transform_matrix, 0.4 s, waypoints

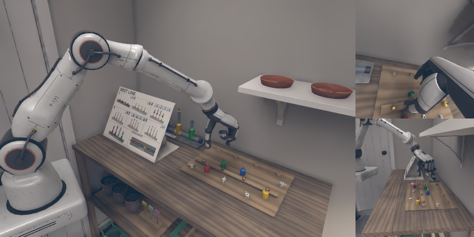R 777 -113 115, -3 1 -100, 97 -25 -3, 54, tips 21 13 177, 21 114 177, 8 62 106, -14 56 94, -30 55 85. Base. Camera 110 -727 639, 52 74 -41, 82 -57 2
matrix: 0.247 0.968 -0.031 0.777 0.969 -0.247 0.014 -0.113 0.006 -0.033 -0.999 0.115; gripper: 0.054; thumb: 0.021 0.013 0.177; index: 0.021 0.114 0.177; middle: 0.008 0.062 0.106; ring: -0.014 0.056 0.094; little: -0.030 0.055 0.085
base: 0.000 0.000 0.000

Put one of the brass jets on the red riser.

matrix: 0.189 0.982 -0.024 0.778 0.982 -0.189 0.007 -0.151 0.002 -0.025 -1.000 0.114; gripper: 0.029; thumb: 0.022 0.030 0.158; index: 0.024 0.094 0.156; ring: -0.015 0.057 0.094; little: -0.030 0.056 0.085
